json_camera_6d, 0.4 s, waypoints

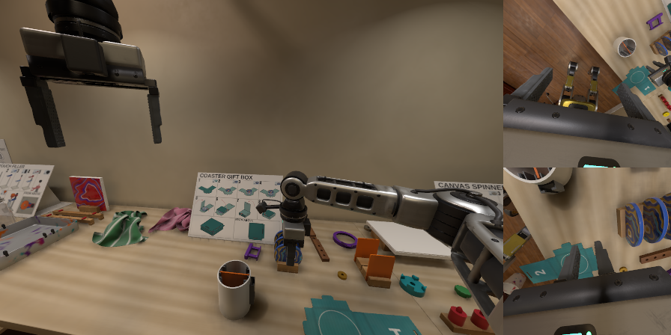R 106 246 465, -1 97 24, 14 -24 96, 26. L -211 -46 252, 0 97 24, 90 -10 42, 110. Base. Camera 490, 0 -97 -24
{"right": {"position": [0.106, 0.246, 0.465], "rotation": [-0.990, -0.038, 0.135, 0.140, -0.235, 0.962], "gripper": 0.026}, "left": {"position": [-0.211, -0.046, 0.252], "rotation": [-0.429, -0.216, 0.877, 0.903, -0.104, 0.416], "gripper": 0.110}, "base": [0.000, 0.000, 0.000]}

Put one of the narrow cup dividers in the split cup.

{"right": {"position": [0.269, 0.241, 0.487], "rotation": [-0.990, -0.034, 0.137, 0.141, -0.234, 0.962], "gripper": 0.026}, "left": {"position": [-0.211, -0.046, 0.252], "rotation": [-0.429, -0.216, 0.877, 0.903, -0.103, 0.416], "gripper": 0.110}, "base": [0.000, 0.000, 0.000]}
